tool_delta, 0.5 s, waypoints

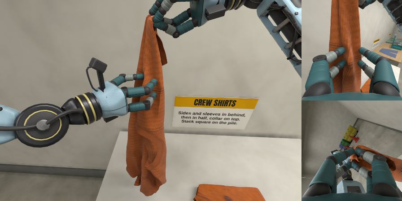R 12 2 346, -97 26 -3, 21 84 51, 0, tips 19 0 129, 19 14 130, -19 4 127, -19 -5 127. L -12 156 322, 75 0 67, 67 0 -75, 30, tips 19 23 131, 19 -23 131, -19 -23 131, -19 23 131. Base. Head 3 32. Camera 1662, 0 53 85, 100 0 0

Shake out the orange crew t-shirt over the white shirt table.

R500500500t500524482i500458469m500469475r500531475 L500500504500500500483t500490500i500507500m500507500r500493500 B500500500 E500501
